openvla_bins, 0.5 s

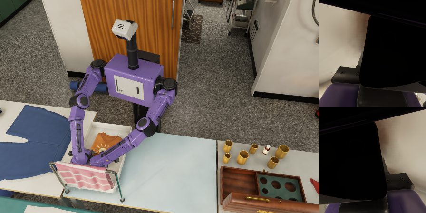R -435 311 1573, 9 4 100, -12 99 -3, 26. L -326 324 1562, 9 4 100, 11 -99 3, 26. Base. Camera 2215, 1 -68 -73

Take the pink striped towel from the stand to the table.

126 119 99 87 124 131 71 127 119 99 86 123 133 70 128 128 128
